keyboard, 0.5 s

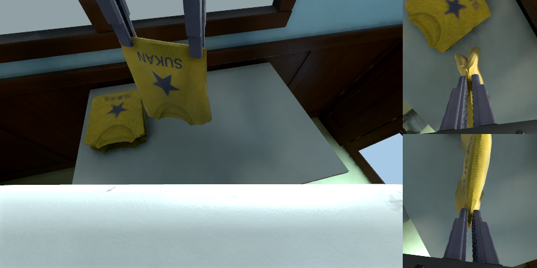R -8 169 291, 1 100 6, 25 -6 97, 8. L -153 167 328, 1 100 6, 25 -6 97, 8. Base. Head 0 60. Camera 1255, 0 87 50, 100 0 0

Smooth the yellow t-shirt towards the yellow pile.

R> a2 x1 L> a1 s1 B 0 0 14.9
